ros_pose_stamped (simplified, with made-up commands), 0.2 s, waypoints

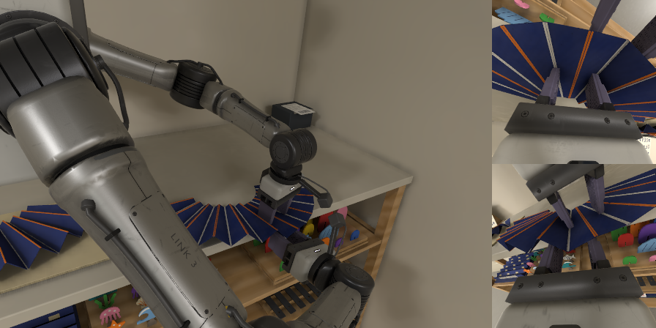R 434 -213 833, -10 99 -1, 97 10 -23, 43. L 453 -146 859, -4 16 -99, -96 -27 -1, 46. Base. Camera 19 -650 1315, 50 73 -46, 84 -54 7
right_pose: {position: {x: 0.4338, y: -0.2133, z: 0.8333}, orientation: {x: -0.532, y: -0.469, z: -0.410, w: 0.573}}
right_gripper: {position: 0.0430}
left_pose: {position: {x: 0.4525, y: -0.1463, z: 0.8589}, orientation: {x: -0.794, y: 0.602, z: 0.066, w: 0.053}}
left_gripper: {position: 0.0457}
base: {forward: 0.0000, left: 0.0000, turn_left: 0.000}

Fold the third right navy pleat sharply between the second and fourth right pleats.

right_pose: {position: {x: 0.4345, y: -0.2126, z: 0.8392}, orientation: {x: -0.495, y: -0.506, z: -0.453, w: 0.542}}
right_gripper: {position: 0.0330}
left_pose: {position: {x: 0.4503, y: -0.1469, z: 0.8569}, orientation: {x: -0.794, y: 0.602, z: 0.066, w: 0.054}}
left_gripper: {position: 0.0337}
base: {forward: -0.0004, left: 0.0000, turn_left: 0.000}
